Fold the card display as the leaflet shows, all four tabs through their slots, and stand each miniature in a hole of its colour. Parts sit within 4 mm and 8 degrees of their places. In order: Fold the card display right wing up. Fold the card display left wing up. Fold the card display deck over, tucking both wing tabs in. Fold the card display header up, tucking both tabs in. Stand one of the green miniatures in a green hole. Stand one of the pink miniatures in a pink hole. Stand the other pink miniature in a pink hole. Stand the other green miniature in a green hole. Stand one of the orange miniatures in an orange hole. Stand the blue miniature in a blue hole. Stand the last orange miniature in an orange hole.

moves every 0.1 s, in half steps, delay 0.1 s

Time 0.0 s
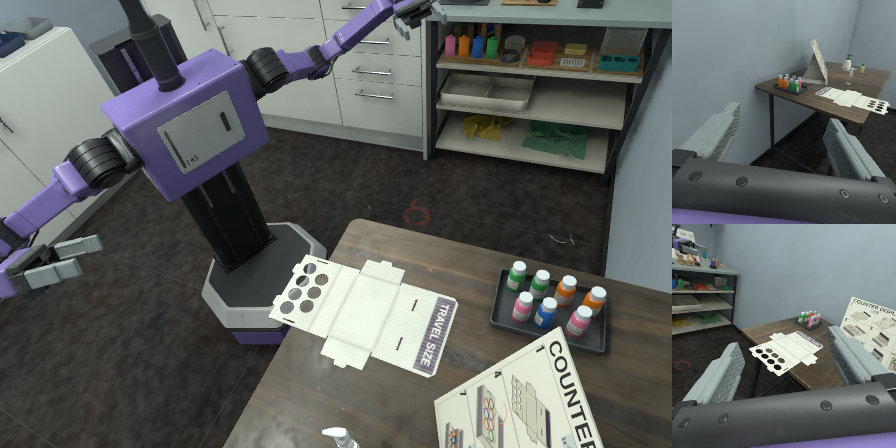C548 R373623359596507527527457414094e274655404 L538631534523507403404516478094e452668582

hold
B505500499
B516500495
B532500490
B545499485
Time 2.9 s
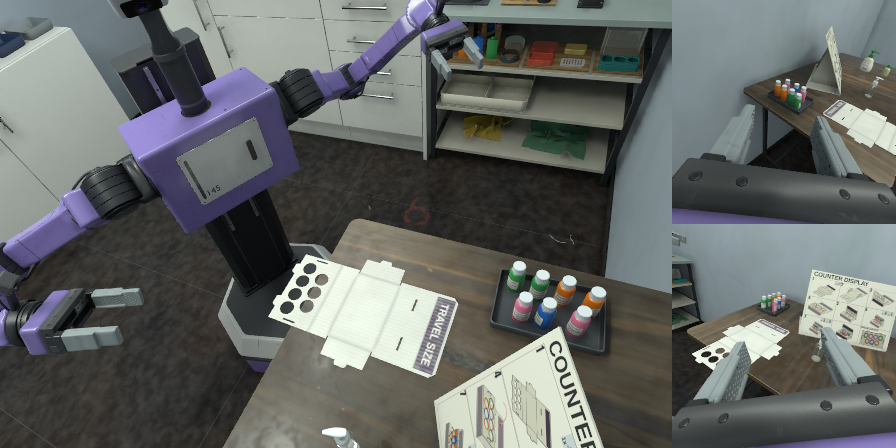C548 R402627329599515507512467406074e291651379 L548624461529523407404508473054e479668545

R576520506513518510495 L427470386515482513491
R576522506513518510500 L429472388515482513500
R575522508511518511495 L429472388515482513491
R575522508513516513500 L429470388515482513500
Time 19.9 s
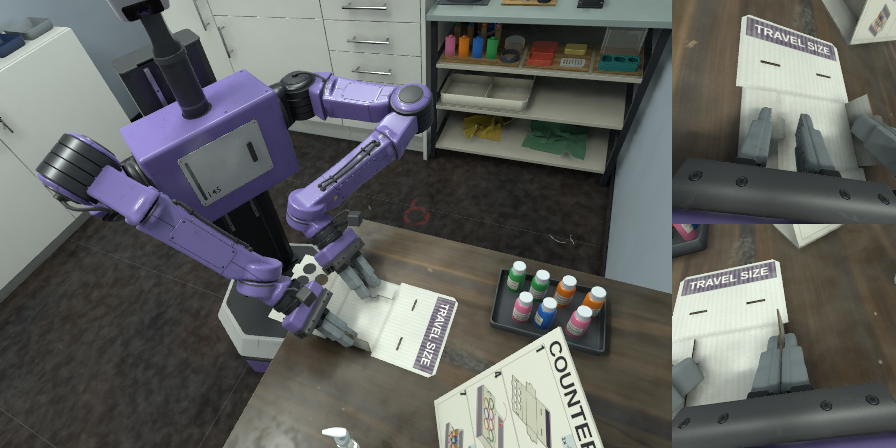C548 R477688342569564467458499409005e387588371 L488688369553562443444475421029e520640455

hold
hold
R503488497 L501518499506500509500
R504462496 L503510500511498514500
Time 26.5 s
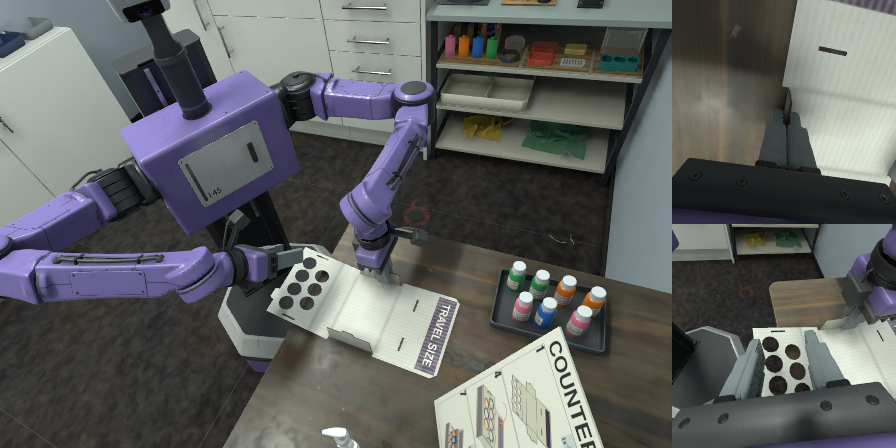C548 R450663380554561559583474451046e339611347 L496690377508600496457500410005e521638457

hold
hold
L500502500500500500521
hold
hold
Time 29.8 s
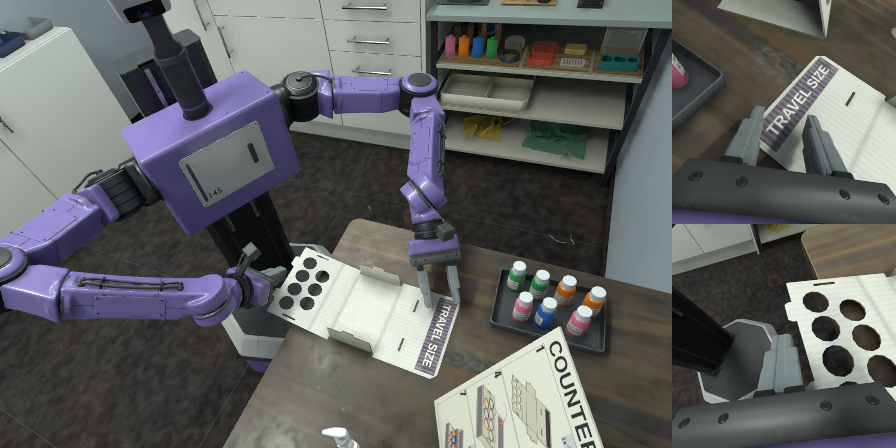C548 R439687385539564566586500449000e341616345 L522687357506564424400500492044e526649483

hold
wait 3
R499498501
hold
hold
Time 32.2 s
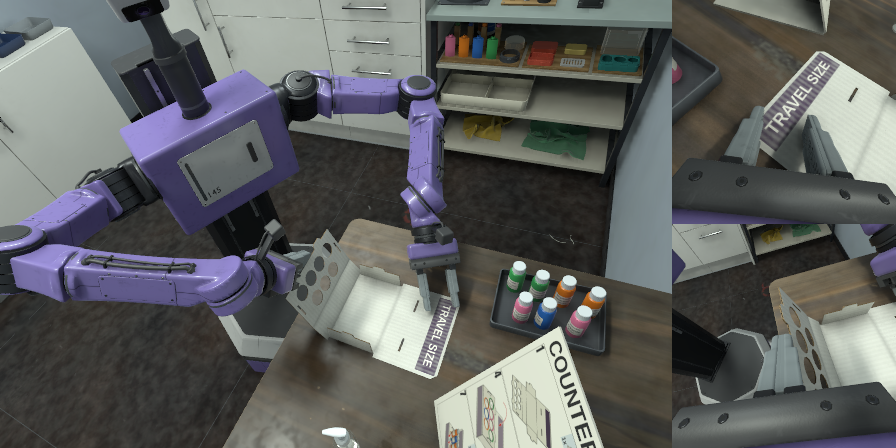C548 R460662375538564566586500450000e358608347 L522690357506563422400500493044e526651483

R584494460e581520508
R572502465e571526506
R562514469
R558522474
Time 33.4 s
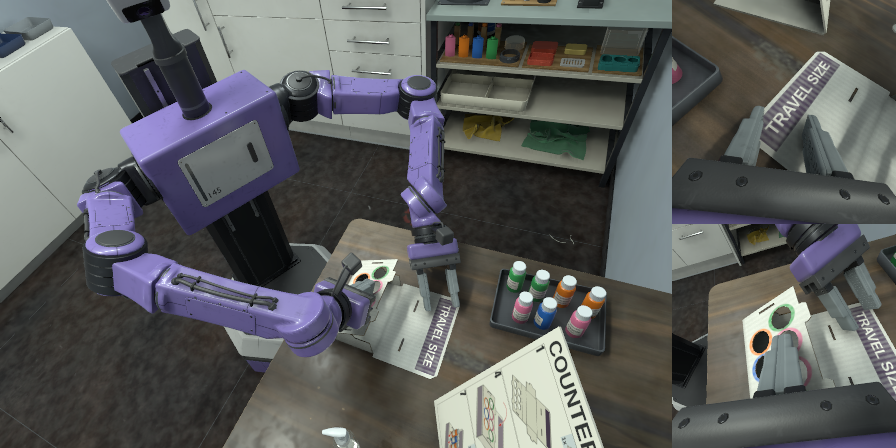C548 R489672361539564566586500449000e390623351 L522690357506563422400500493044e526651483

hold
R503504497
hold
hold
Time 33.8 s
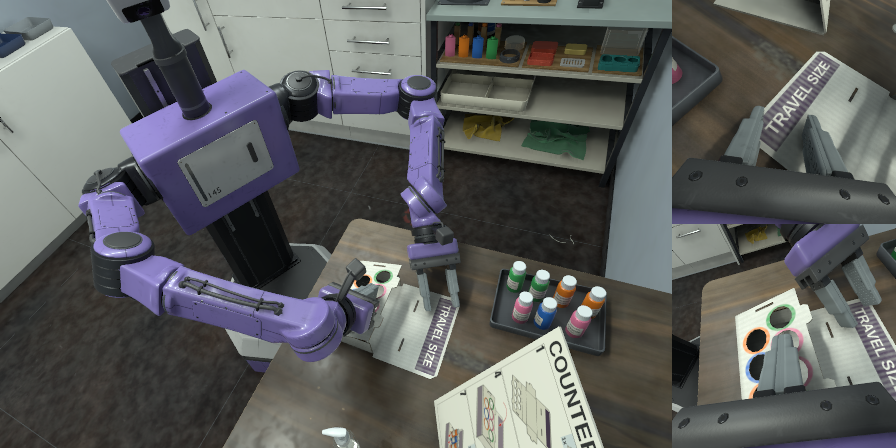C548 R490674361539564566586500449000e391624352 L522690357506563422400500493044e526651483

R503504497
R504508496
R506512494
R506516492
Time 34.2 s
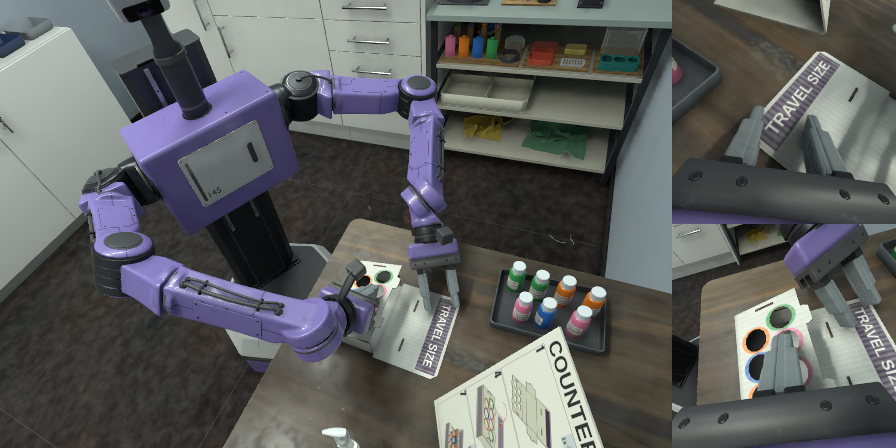C548 R490675360539564566586500449000e391625352 L522690357506563422400500493044e526651483

R504516493
R503518494
R504518496
R503520497
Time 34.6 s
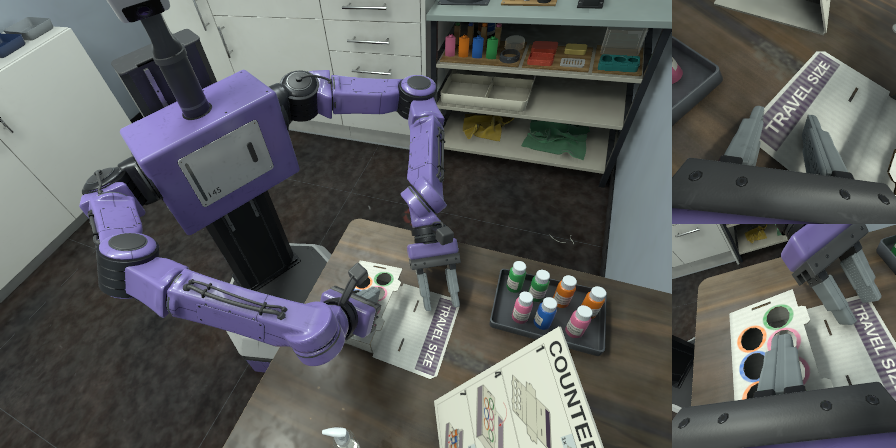C548 R490677360539564566586500449000e392626352 L522690357506563422400500493044e526651483

R504518499
R501518499
R501522499
R501520499 L501518499
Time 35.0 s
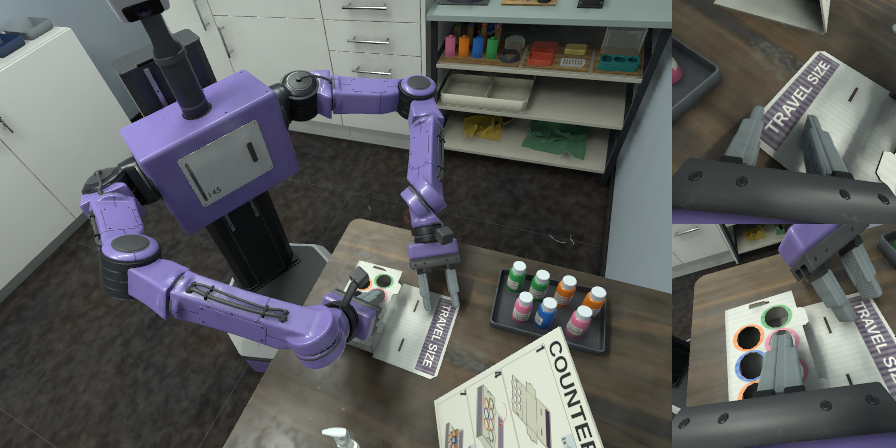C548 R490679360539564566586500449000e393627352 L522690357506563422400500493044e526651483

R503502497 L503504497500500500500
R501502499 L503504497
hold
hold
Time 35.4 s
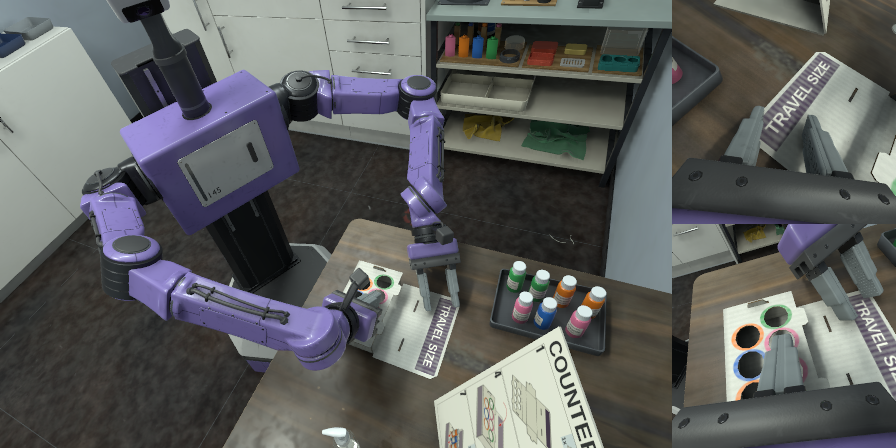C548 R491679359539564566586500449000e393627352 L522690357506562422400500493044e526651483

hold
L500504500
L501502499
R496496501 L506494500501490501500
R490490507 L511484500501480504500
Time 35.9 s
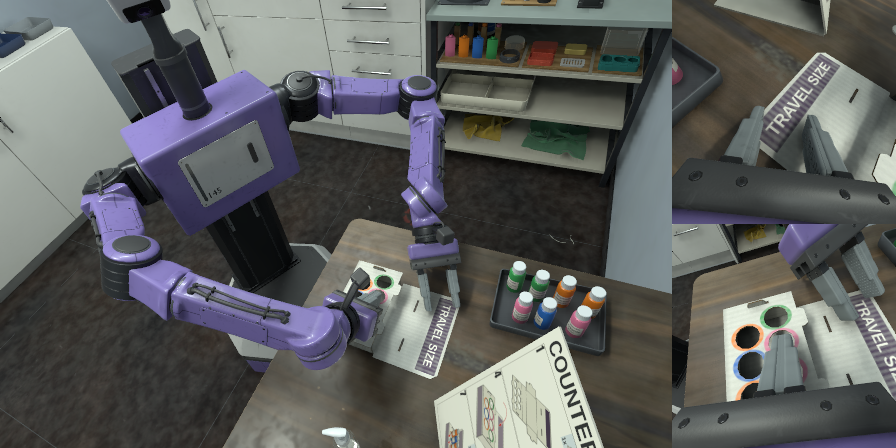C548 R491679360539564566586500449000e392627352 L522690357506562422400500493044e526651483

R473490527500498500500 L517480503501468507500
R459494549 L523486503501460510500
R461506549499498499500 L521502504501460510500
R476516532 L518516502503462509500
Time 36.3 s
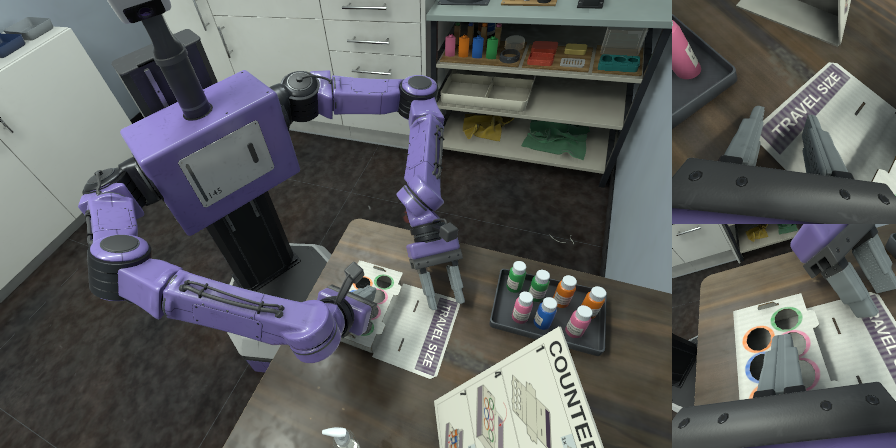C548 R487678363539564566586500450000e388623350 L525687357515564424403497478044e526650482

R490524513 L511522500501474504500
R497524503 L503522497
R499526501 L493514496
L486510494
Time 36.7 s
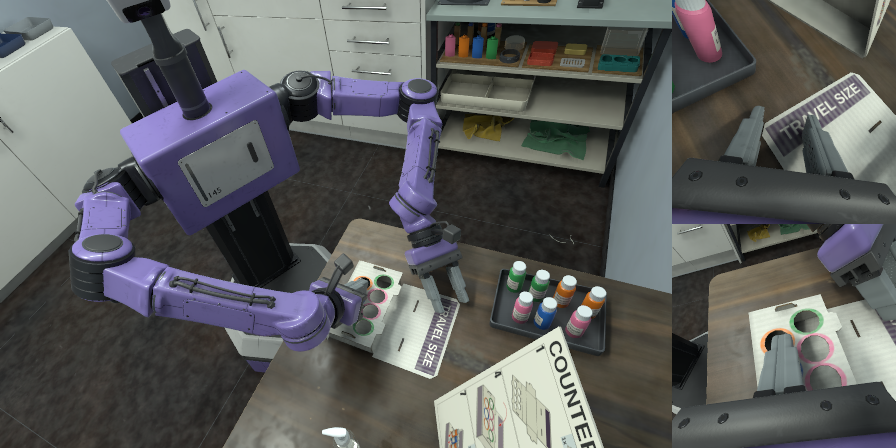C548 R484679367539564566586499450000e384621349 L527690357526565428408494461044e525651479

L486516494
L489520494
L489512494
L490500496503502506500
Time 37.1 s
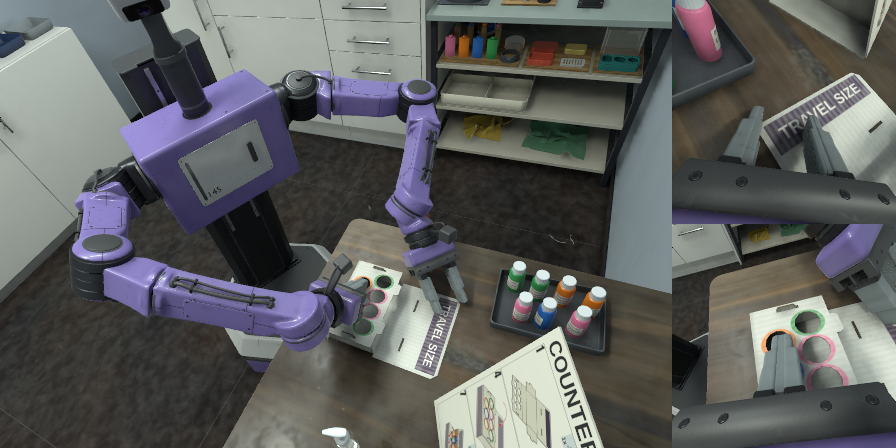C548 R484679368540563567586499450000e384622349 L526690357528563428408495460046e525652479

L490486496
L489472497
L486456497
L482450498
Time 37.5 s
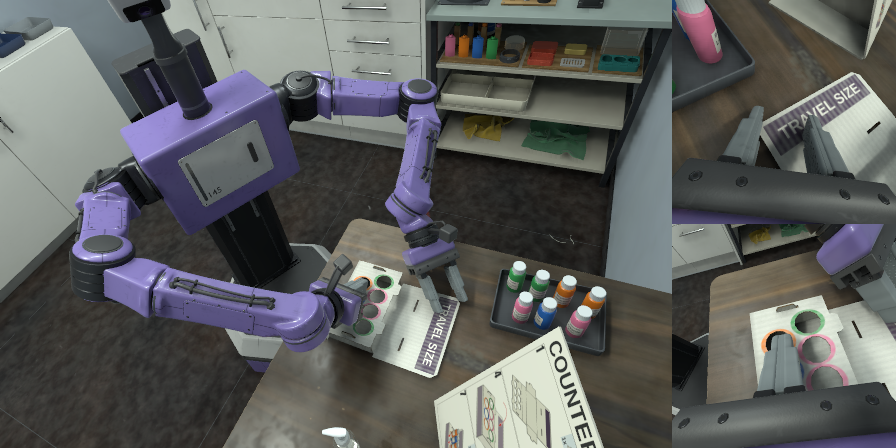C548 R484679368539563567587499450000e384622349 L526688357527564429408495460046e525650479

L475442503e503482503
L469436505e503480503
L459434510e503480506
L452436514
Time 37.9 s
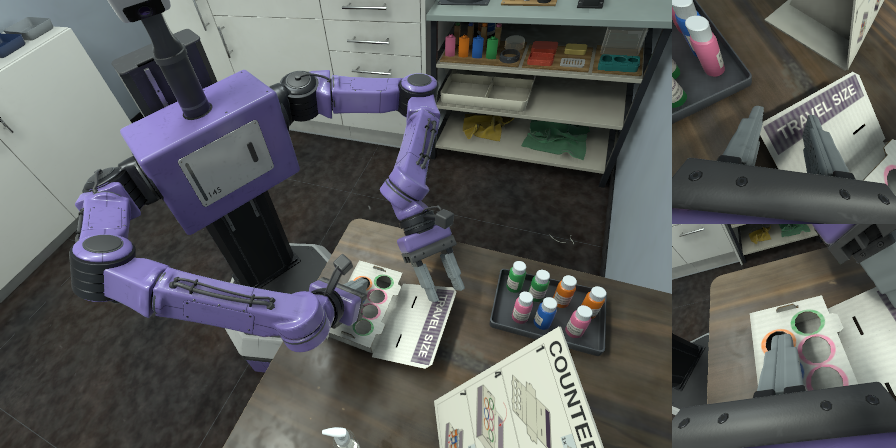C548 R484679368539563567587499450000e384622349 L524678358527564429408495460046e526647479

L446442516
L448452518
L479468521
L518488524500504503462
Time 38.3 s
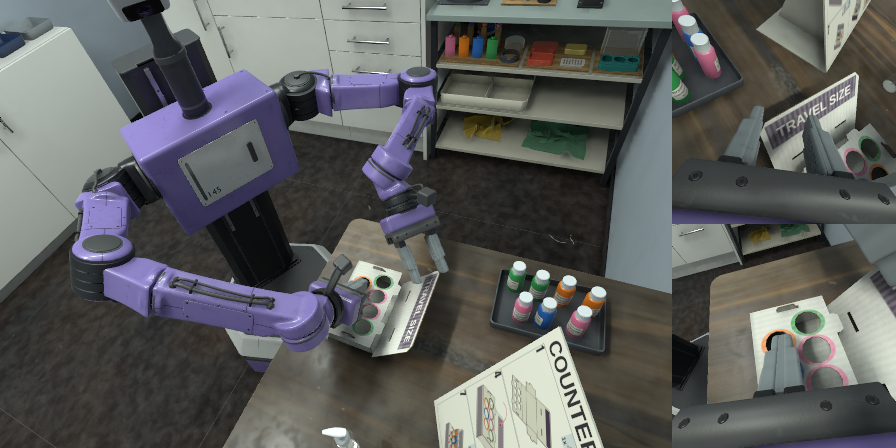C548 R484679368540563567586499450000e384622349 L515666362527565429408494460045e526642480

L551516526500514500500
L558546527500528497464
L555568525501540493500
L546580522501544493500
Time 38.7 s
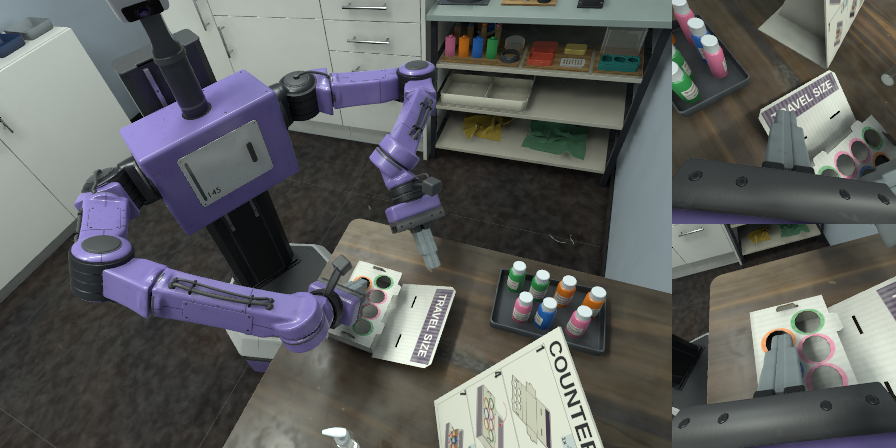C548 R484679367540563567586499450000e384622349 L522669367520565426405495470000e526643490

L537576512501540493500
L525568506500534494500
L514546500500522497500
L508526500
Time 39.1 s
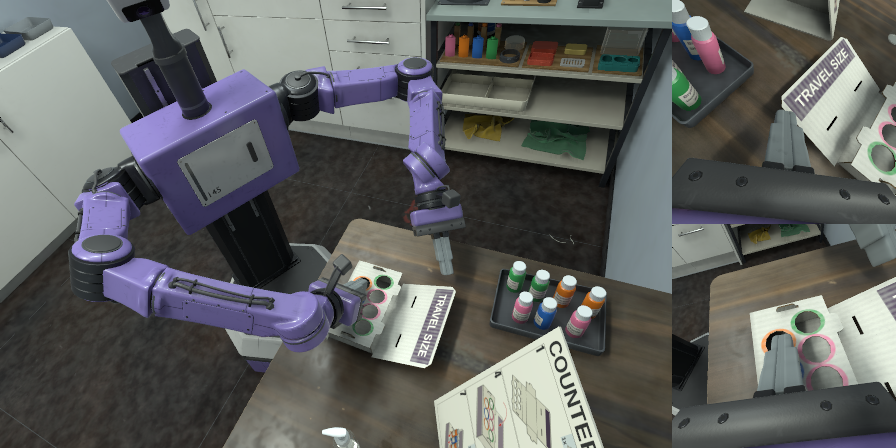C548 R484679368540563567586499450000e384622349 L527680369507565424400499490000e526645494

hold
hold
hold
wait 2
L503504494
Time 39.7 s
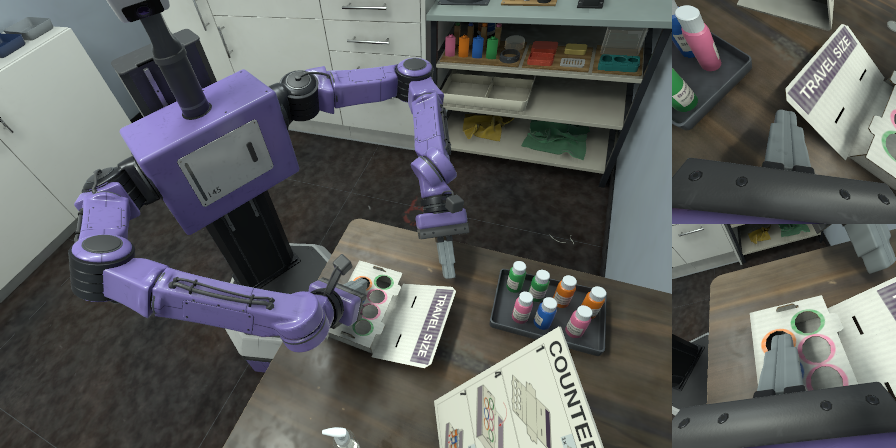C548 R484679368540563567586499450000e384622349 L528683370504564424400500495000e525646495

L504506493
hold
hold
L503506497
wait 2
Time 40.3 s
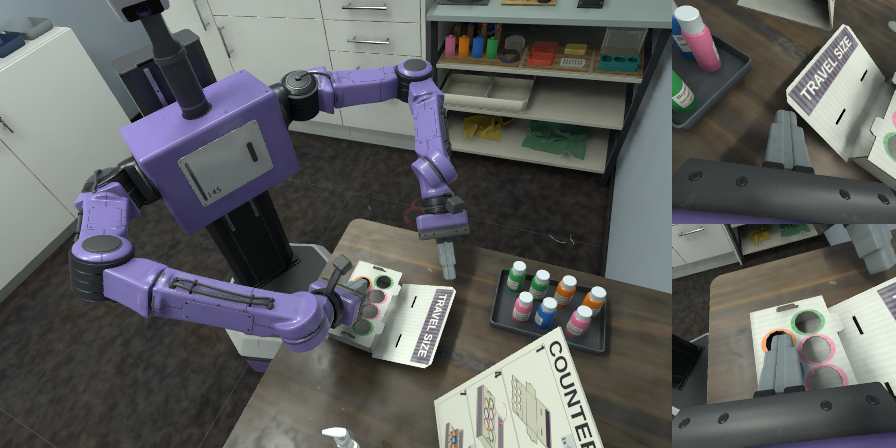C548 R484679367540563567586499450000e384622349 L528683369504564424400500495000e526646495

L504508496
L510530493
L513550487e499522487
L507548476
L495528466
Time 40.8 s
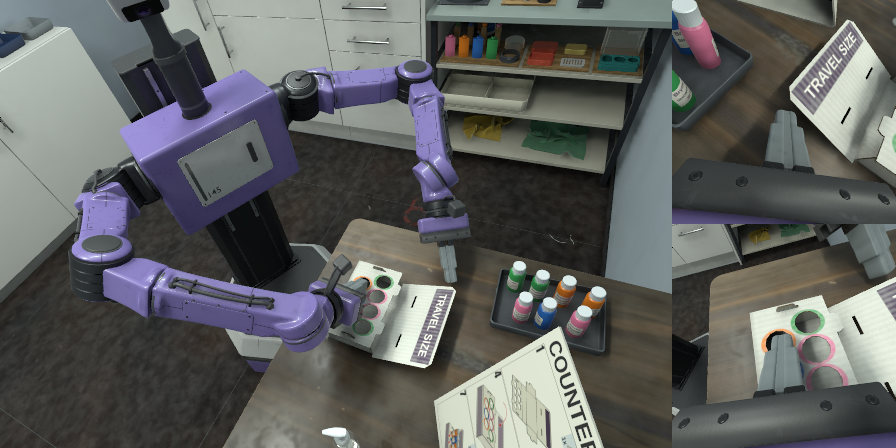C548 R484679367540563567586499450000e384622349 L529686368504564424400500495000e526647494

L486496472
L480476483
L477460497501500499500
L472454505
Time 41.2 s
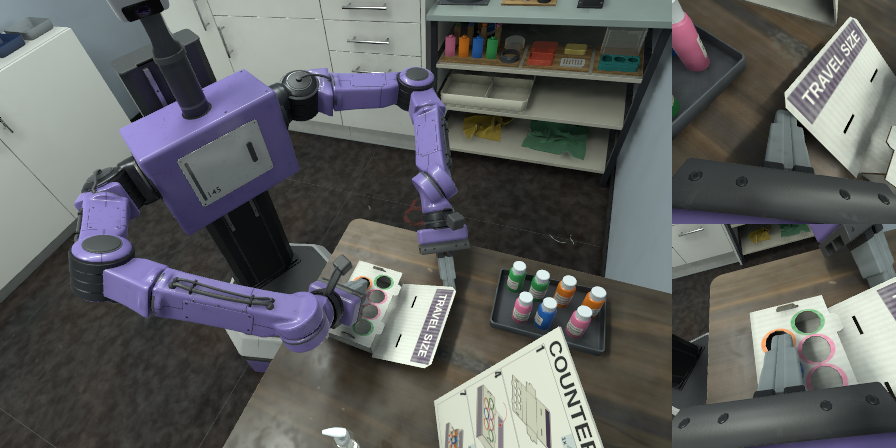C548 R484679367540563567586499450000e384621349 L527688364504565424400500495000e526649490

L465456510
L459460512
L456464515
L452470517
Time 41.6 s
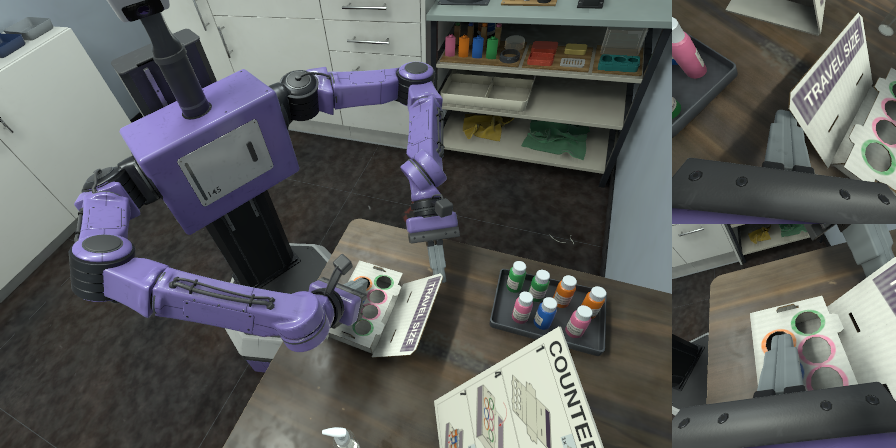C548 R484679368540563567587499450000e384622349 L521679367505565424400500494000e526646492

L449476519
L449482519
L455490517
L463496511
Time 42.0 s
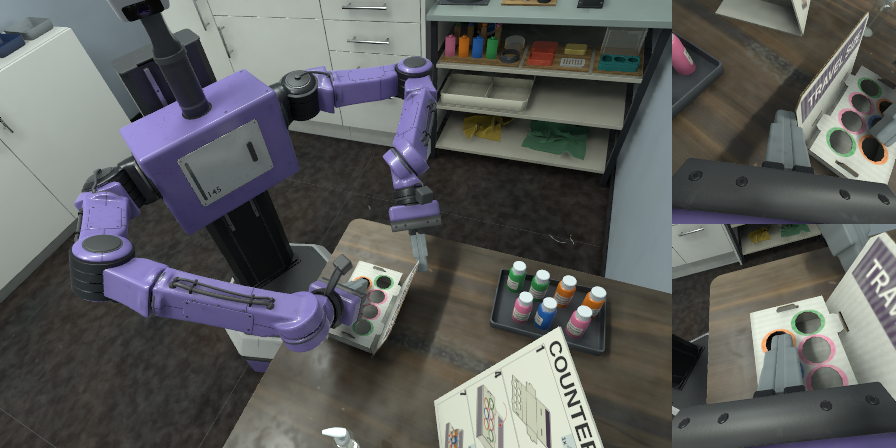C548 R484679368540563567586499450000e384622349 L513675371505565424400501494000e526644494

L472500508
L476502507
L479502507
L480504505
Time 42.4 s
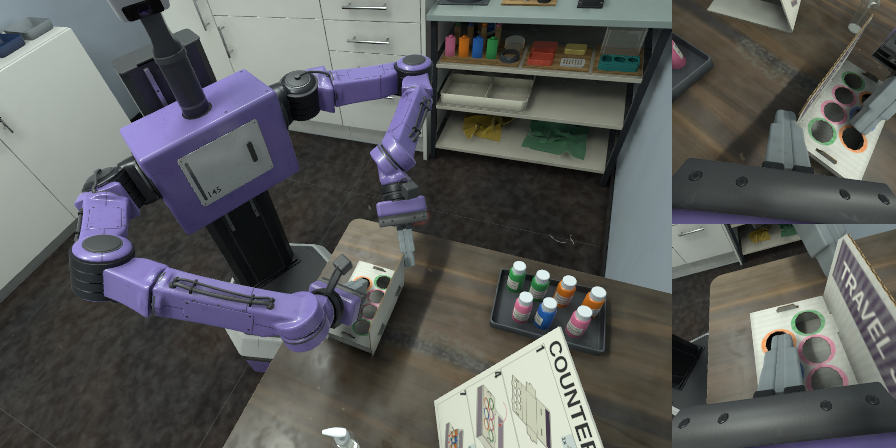C548 R484679368540563567586499450000e384621349 L508674373505565424400500494000e526643496

hold
L486504503
hold
hold
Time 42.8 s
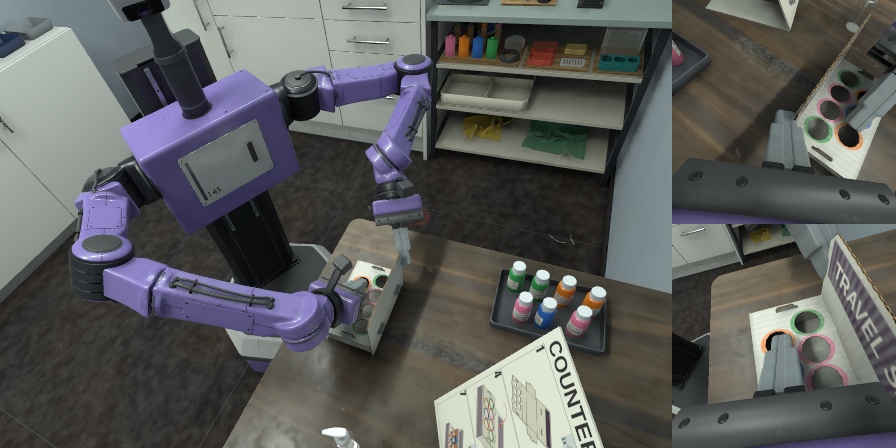C548 R484679368539563567587499450000e384621349 L507674374505565424400500493000e526643496

hold
L504488513
L518472527501500501510
L549454530500488500508
R503520497 L578450522497474500519
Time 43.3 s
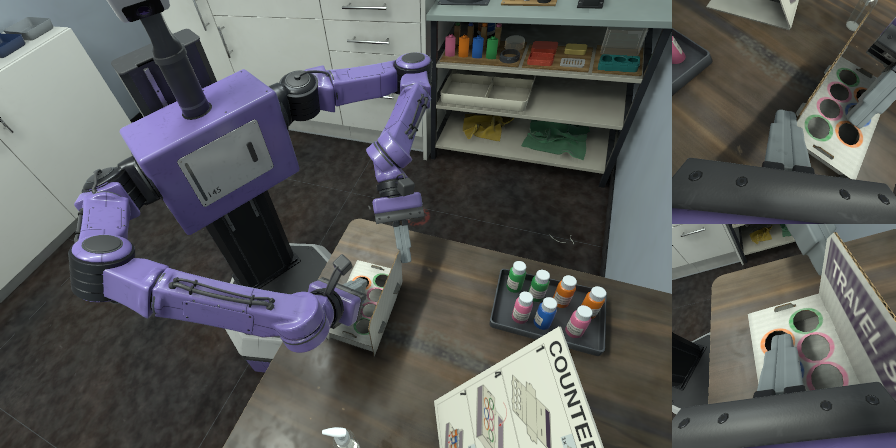C548 R484679367539563567587499450000e384621349 L508671376506565424400500493010e525642500

R500496497 L603460499497462500500e500496503
R496466493 L616476476497456500520
R493430490 L619484461499454499500
R487400484 L618482460497454497500
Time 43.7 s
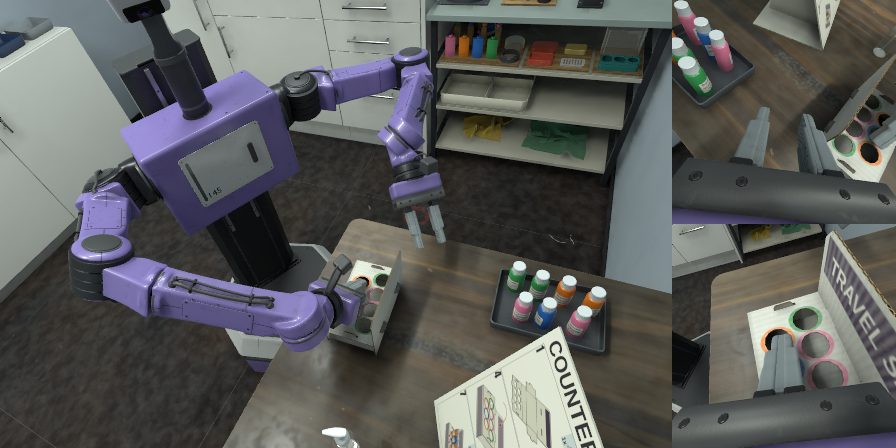C548 R484679367539564567587500450000e384621349 L522665377519564425403500476034e525641500

R473402470 L616482461497454497500
R462416450e466474494 L616488461497454497500
R453436429e463488488 L615498460497456497500e503504432
R446448419501500501518e465496487 L605506461497460497500e502508434
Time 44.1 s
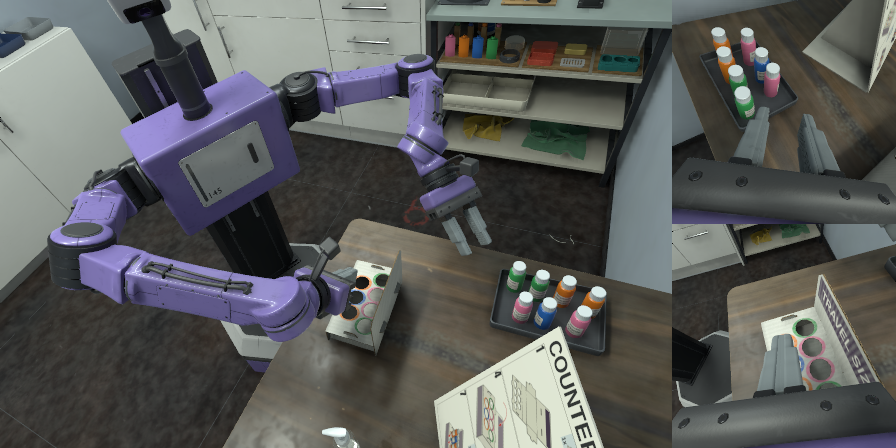C548 R480663363539565566586499450000e379613349 L542662370538563432413500451034e526641490

R441454415e469500488 L584514471497470497500
R440458416500498500519 L564516479499480499500
R439458415 L537514489
R440458413500498500517
